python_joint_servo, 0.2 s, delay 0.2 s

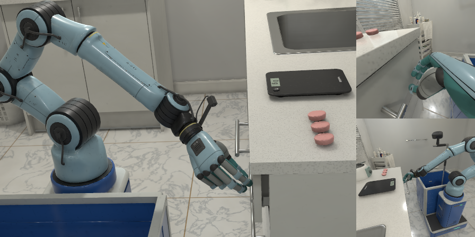R joints 108 -59 93 93 -95 23 164, 27 -498 8, -1 -69 -73, -99 -9 10, 24, tips 19 37 147, 27 78 148, 7 78 148, -12 48 77, -25 46 69. Camera -1082 -517 724, 89 14 -43, 11 -99 -9
arm.servo_j([1.881, -1.032, 1.619, 1.628, -1.661, 0.404, 2.856])
arm.gripper.move(0.024)
arm.move_thumb(0.019, 0.037, 0.147)
arm.move_index(0.027, 0.078, 0.148)
arm.move_middle(0.007, 0.078, 0.148)
arm.move_ring(-0.012, 0.048, 0.077)
arm.move_little(-0.025, 0.046, 0.069)

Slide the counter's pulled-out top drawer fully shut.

arm.servo_j([1.876, -0.976, 1.643, 1.562, -1.808, 0.397, 2.990])
arm.gripper.move(0.035)
arm.move_thumb(0.018, 0.030, 0.148)
arm.move_index(0.029, 0.084, 0.150)
arm.move_middle(0.007, 0.082, 0.150)
arm.move_ring(-0.012, 0.048, 0.079)
arm.move_little(-0.025, 0.046, 0.071)
